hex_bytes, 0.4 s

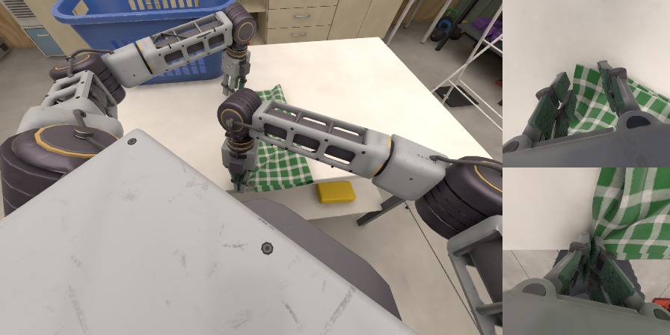R -30 510 268, -4 98 -19, 98 0 -20, 2. L -67 483 652, -14 98 11, 61 0 79, 45. Camera 532, 0 85 53, 100 0 0

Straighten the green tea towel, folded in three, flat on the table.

800800800800800800FD98377E98028327FD70599E
